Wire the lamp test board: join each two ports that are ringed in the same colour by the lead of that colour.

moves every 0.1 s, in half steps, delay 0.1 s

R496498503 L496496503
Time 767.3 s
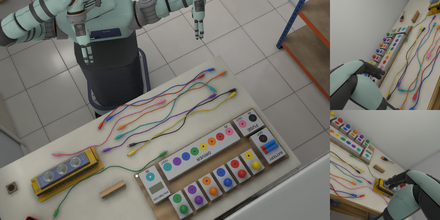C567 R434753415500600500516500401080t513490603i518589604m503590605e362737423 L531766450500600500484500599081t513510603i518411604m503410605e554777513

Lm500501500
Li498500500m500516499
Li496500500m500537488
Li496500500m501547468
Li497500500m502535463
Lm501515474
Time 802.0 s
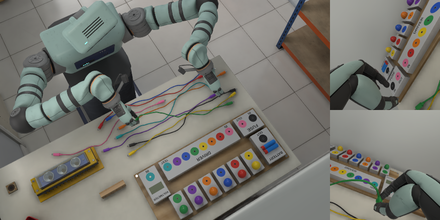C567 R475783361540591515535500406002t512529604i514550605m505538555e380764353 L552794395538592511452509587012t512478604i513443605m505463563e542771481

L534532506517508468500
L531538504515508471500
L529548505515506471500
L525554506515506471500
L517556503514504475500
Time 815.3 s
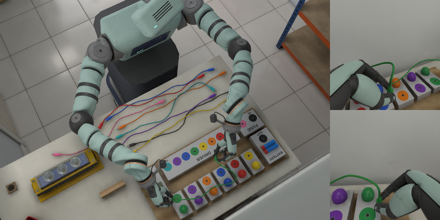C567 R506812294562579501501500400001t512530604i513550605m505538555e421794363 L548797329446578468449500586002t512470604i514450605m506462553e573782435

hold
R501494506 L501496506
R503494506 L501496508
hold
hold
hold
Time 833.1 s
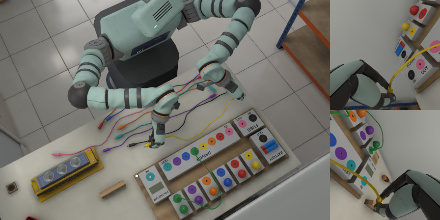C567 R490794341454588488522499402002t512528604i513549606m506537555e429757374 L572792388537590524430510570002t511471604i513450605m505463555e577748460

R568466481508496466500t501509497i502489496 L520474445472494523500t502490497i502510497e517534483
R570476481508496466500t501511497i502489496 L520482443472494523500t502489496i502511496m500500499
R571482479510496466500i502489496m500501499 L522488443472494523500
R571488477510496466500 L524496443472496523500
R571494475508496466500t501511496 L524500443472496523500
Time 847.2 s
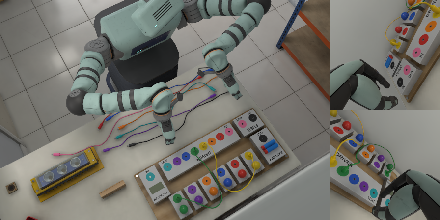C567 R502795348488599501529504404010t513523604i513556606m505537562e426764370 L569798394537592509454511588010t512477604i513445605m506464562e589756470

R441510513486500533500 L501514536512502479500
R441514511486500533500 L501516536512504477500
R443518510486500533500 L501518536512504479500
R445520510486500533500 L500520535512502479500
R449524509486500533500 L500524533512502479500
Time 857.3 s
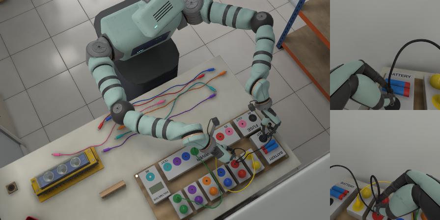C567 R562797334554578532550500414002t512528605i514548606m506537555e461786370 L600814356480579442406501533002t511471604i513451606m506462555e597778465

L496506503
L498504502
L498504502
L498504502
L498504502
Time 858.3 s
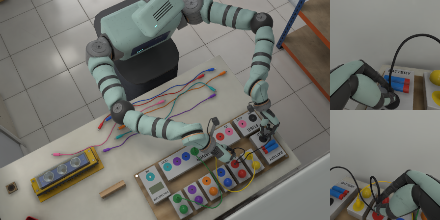C567 R562797334554578532550500414002t512528605i514548606m506537556e461786370 L600816356480579442406501534001t512471604i514452606m506462554e597780464

L498494500
L498488500t500488496
L498486502t501489497i501511496
L498488502t501493498i500507497
L498494502t502494498i500506498m500500501
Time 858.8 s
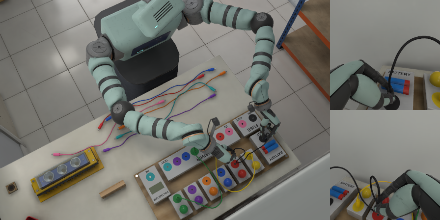C567 R562797334554578532550500414002t512528605i514548606m506537556e461786370 L600815356480579443406501534001t511471604i514452606m506462553e597779464

L498500502m500500502
L498504502
L498504500t501494499
L498504500
L496504503
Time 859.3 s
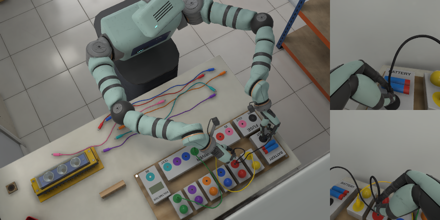C567 R562797334554578532550500414002t512528605i514548606m506537556e461786370 L600816356480579442406501534002t511471604i514451606m506462555e597779464

Lt501492498i501508498
Lt501491497i501509497
Lt501489497i501510497m500500499
Lt501488496i501511496
L498502500t502485495i502514495
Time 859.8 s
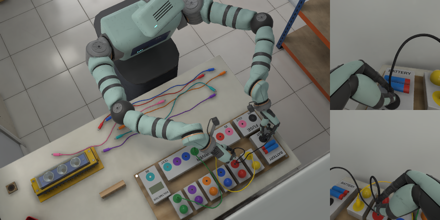C567 R562797334554578532550500414002t512528605i514548606m506537556e461786370 L600816357480579442406501534001t512471604i514452606m506462554e597780464

L500506500t503479491i504521491
L500510500t502478491i504521490m500500499
L498514500
L498516500i504521490
hold
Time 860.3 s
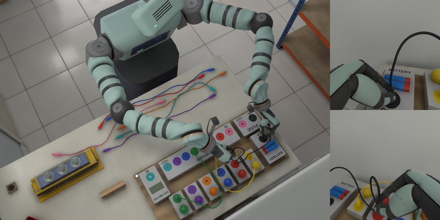C567 R562797334554578532550500414002t512528605i514548606m506537556e461786370 L600817357480579442406501533000t512470604i514452605m506462553e598780464

hold
L500504500t501480492i503519492
L500502500t500485495i502514495
L500500498t500495498i500505498
Lt500501500i499500500
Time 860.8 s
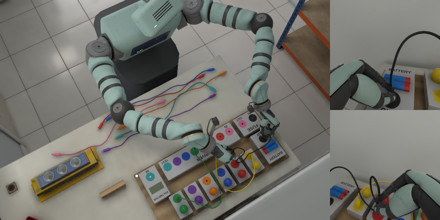C567 R562797334554578532550500414002t512528605i514548606m506537556e461786370 L600817357480579442406501534001t512470604i513452606m506462553e598780464

L498498500t500501500i500499500
L498496502t500501500i500499500
L500492510t500502500i500498500
L504488520t500505500i500494499m500500501e502490510
L505480528i500494499m500502503
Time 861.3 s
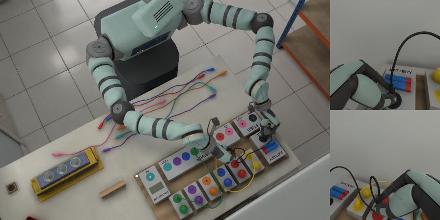C567 R562797334554578532550500414002t512528605i514548606m506537556e461786370 L600817357480579442406501534005t512473605i513450606m506462553e598780465

L506474533t500503500m500501506
L508470535
L508462531m499500505
L502460522m499500504
L496464511i500501500m500500502
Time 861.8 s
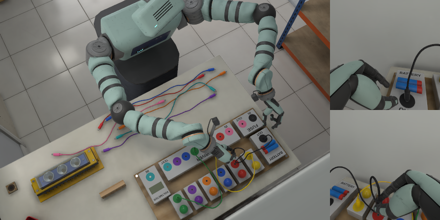C567 R562797334554578532550500414002t512528605i514548606m506537556e461786370 L603809366480579442406501533011t512477605i513444605m505464560e600776473

L495478505m500499502
hold
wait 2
Li499500500
Lt500503501i499495502
Lt500513502i499484502
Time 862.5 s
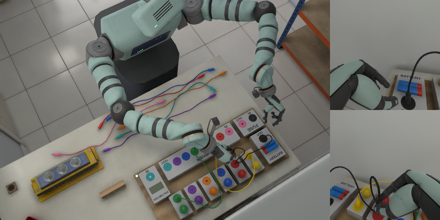C567 R562797334554578532550500414002t512528605i514548606m506537556e461786370 L603806366480579442406501534011t512478605i513444605m505463562e600774475

Lt501524501i500474500
Lt501528498i501474497
Lt501521497i501483497
Lt500511497
Li500497499
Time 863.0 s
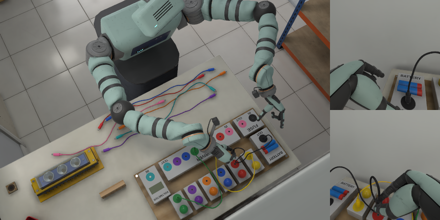C567 R562797334554578532550500414002t512528605i514548606m506537556e461786370 L603806366480579442406501534057t513508604i513413604m505463563e600774474

hold
Lt500493501i500502501
L498496500504504497500t500490498i500507501
L499498496507508495500t500487493i500513494
L501500492512512490500t500487487i500512492
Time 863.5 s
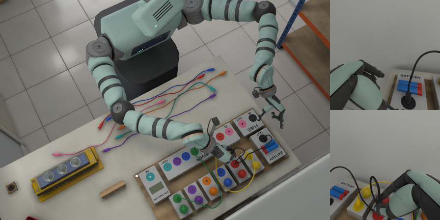C567 R562797334554578532550500414002t512528605i514548606m506537556e461786370 L603806366480581444407501536049t513501603i513417606m505463563e600774474

L500502490519516484500t500489489i500509488
L500502490521520482500t500489493i500508490
L500502490521520482500t500491497i500510494
L500502490521520482500t501489499i501510497
L498502488521520484500t501491500i501510500
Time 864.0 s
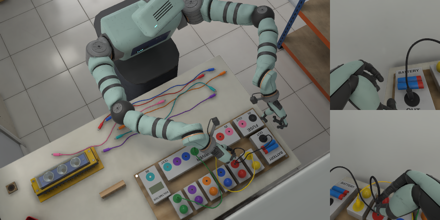C567 R562797334554578532550500414002t512528605i514548606m506537556e461786370 L604808364485592463415506552022t513484591i513435592m505463563e597774468

L498502488519518484500t501494500i501505500
L498504488519520482500i501505500
L498506488521520482500t499506499i500503499m500500499
L496506489521518482500t499505500i500502500m500501500
L496510487519518484500t500499500
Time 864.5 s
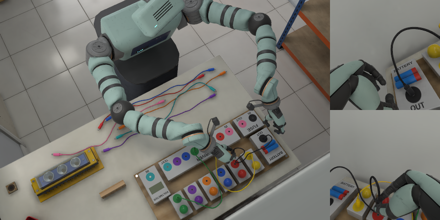C567 R562797334554578532550500414002t512528605i514548606m506537556e461786370 L604810361495599485427507568013t514479590i514444591m505463562e593774460

L493512485518518485500t500498499i500502499m500500499
L487514486510510490500t500499500i500501500m500499500
L484514489503504495500t501500500i500501500
L484512491t501497499i501503499m500500499
L484510493500500500500t500499500i500501500m500500501
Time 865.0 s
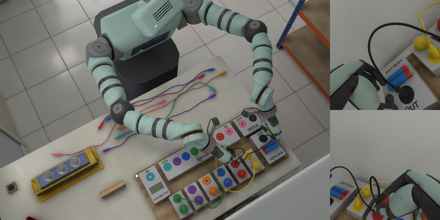C567 R562797334554578532550500414002t512528605i514548606m506537556e461786370 L602815357504600496436506576012t514478590i515446591m505463562e589776452

L489506494t500499500i500499500m500500501
L491502496m500500501
hold
hold
hold
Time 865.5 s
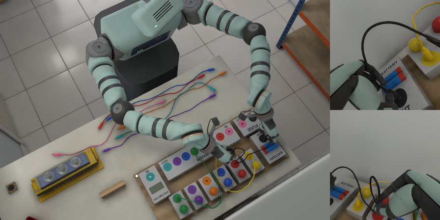C567 R562797334554578532550500414002t512528605i514548606m506537556e461786370 L600817355504600496435505576010t514477590i515445591m505463563e588777450

hold
L498498502t500498500i500502500
Lt500499500i500501500
L499498504t500496499i500503499m500500498
Lt500496500i500504500m500501500
Li500504501m500500501
Lt500498501i500504501m500500501
Lt500498500i500505500
